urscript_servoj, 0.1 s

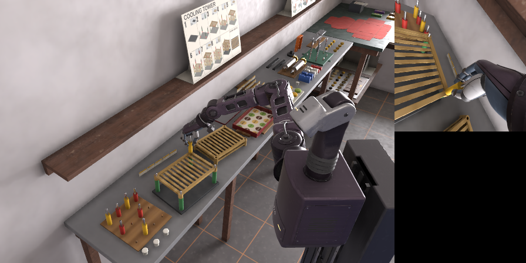R joints 73 102 -99 92 96 -27 -6, 356 -544 151, 0 0 -100, 99 -13 0, 11, tips 13 26 105, 20 49 105, 5 50 105, -8 36 47, -18 35 43. Torso joints 746. Base. Camera 361 587 1090, -2 -79 -61, -100 3 1
servoj([1.2780, 1.7825, -1.7344, 1.6142, 1.6824, -0.4751, -0.1035])
rq_move(219)
set_thumb([0.013, 0.026, 0.105])
set_index([0.020, 0.049, 0.105])
set_middle([0.005, 0.050, 0.105])
set_ring([-0.008, 0.036, 0.047])
set_little([-0.018, 0.035, 0.043])
set_torso([0.746])
set_base([0.000, 0.000, 0.0000])

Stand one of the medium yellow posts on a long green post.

servoj([1.2751, 1.7782, -1.7442, 1.6078, 1.6908, -0.4622, -0.1119])
rq_move(255)
set_thumb([0.014, 0.034, 0.102])
set_index([0.019, 0.045, 0.104])
set_middle([0.005, 0.046, 0.104])
set_ring([-0.008, 0.035, 0.048])
set_little([-0.018, 0.034, 0.043])
